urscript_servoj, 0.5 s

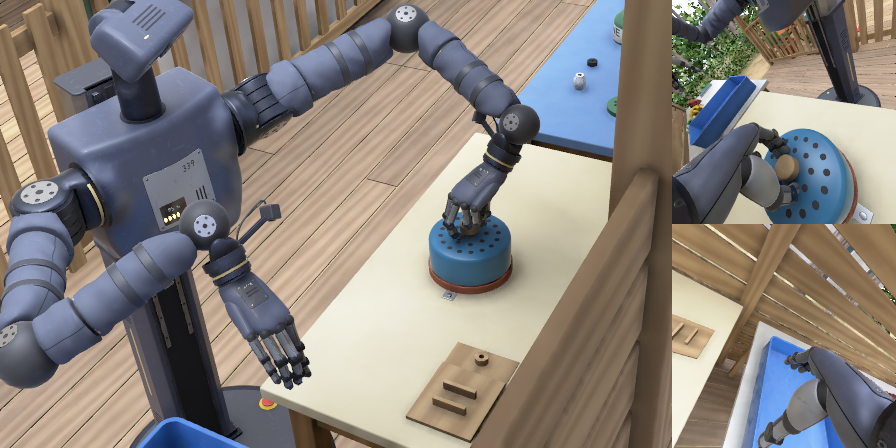R joints 89 36 -67 113 -119 99 -112, 535 -113 255, 0 0 -100, 100 0 0, 96, tips 15 -12 123, 21 106 124, 4 106 125, -13 107 122, -28 104 102. L joints -43 106 25 89 140 -79 -107, 408 431 106, 0 0 -100, 23 97 0, 44, tips 15 -17 124, 24 -76 126, 6 -76 125, -10 -41 64, -22 -39 58. Torso joints 677. Base. Camera 1453 -654 1290, -64 47 -61, 65 75 -11
servoj([1.5456, 0.6355, -1.1728, 1.9636, -2.0733, 1.7290, -1.9623]) # right
rq_move(0) # right
set_thumb([0.015, -0.012, 0.123]) # right
set_index([0.021, 0.106, 0.124]) # right
set_middle([0.004, 0.106, 0.125]) # right
set_ring([-0.013, 0.107, 0.122]) # right
set_little([-0.028, 0.104, 0.102]) # right
servoj([-0.7576, 1.8465, 0.4410, 1.5531, 2.4383, -1.3839, -1.8641]) # left
rq_move(139) # left
set_thumb([0.015, -0.017, 0.124]) # left
set_index([0.024, -0.076, 0.126]) # left
set_middle([0.006, -0.076, 0.125]) # left
set_ring([-0.010, -0.041, 0.064]) # left
set_little([-0.022, -0.039, 0.058]) # left
set_torso([0.677])
set_base([0.000, 0.000, 0.0000])

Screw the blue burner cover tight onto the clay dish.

servoj([1.5467, 0.6371, -1.1715, 1.9642, -2.0720, 1.7297, -1.9634]) # right
servoj([-0.5098, 1.2629, 0.6258, 1.9164, 1.7369, -1.2303, -0.6766]) # left
rq_move(141) # left
set_middle([0.006, -0.075, 0.125]) # left
set_ring([-0.010, -0.040, 0.066]) # left
set_little([-0.021, -0.039, 0.059]) # left
set_torso([0.676])
set_base([0.000, 0.000, 0.0004])
